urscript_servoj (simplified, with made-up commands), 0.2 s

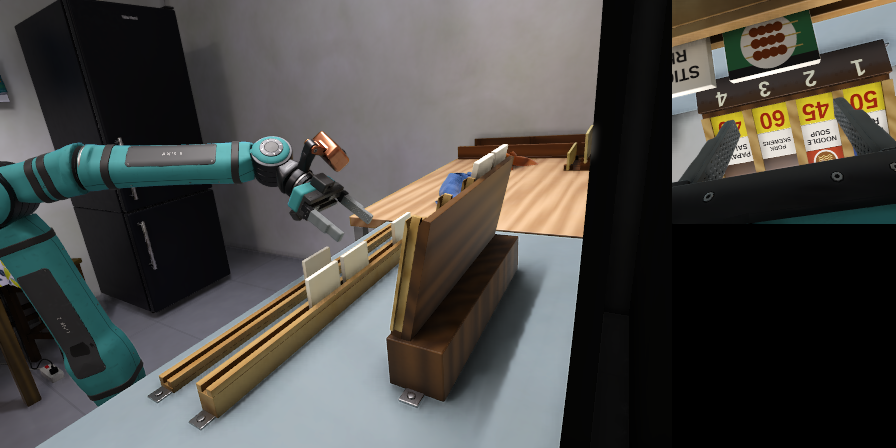R joints -48 -19 115 -49 48 64, 515 314 143, 83 8 -56, -9 100 0, 96. Camera 980 -239 373, -65 70 -30, 76 65 -11
servoj([-0.8332, -0.3319, 1.9997, -0.8477, 0.8428, 1.1138])
rq_move(31)

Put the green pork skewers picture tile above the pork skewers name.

servoj([-0.8353, -0.3342, 2.0106, -0.8471, 0.8421, 1.1200])
